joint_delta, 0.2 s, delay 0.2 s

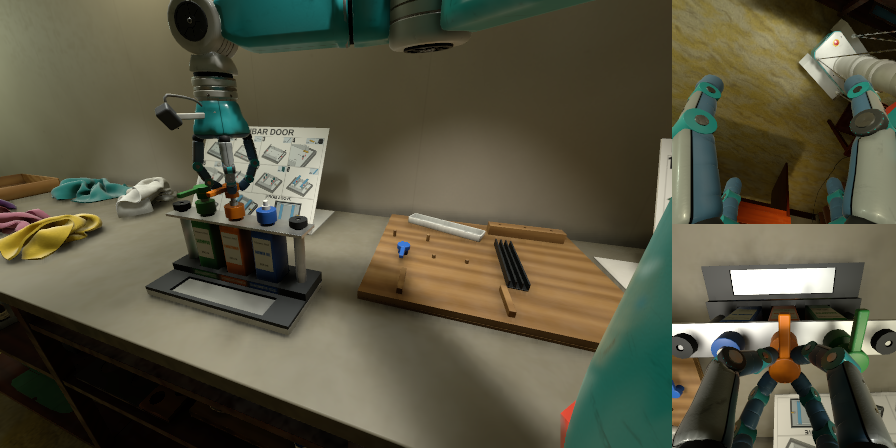R joints 83 47 -76 70 93 -87 61, 568 -252 997, 0 0 -100, 93 -37 0, 21, tips 0 -16 123, 17 0 123, 0 18 122, -17 0 123. L joints 88 78 -44 115 -61 113 -25, 347 300 1218, 0 0 -100, 0 -100 0, 126, tips 0 73 123, 73 0 123, 0 -73 123, -73 0 123. Torso joints 480. Base. Head -46 23. Camera 141 -66 1110, 64 -66 -39, -72 -70 0

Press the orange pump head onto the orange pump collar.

R497499501500498502500485t500520488i472499481m500473483r528499482 E501500
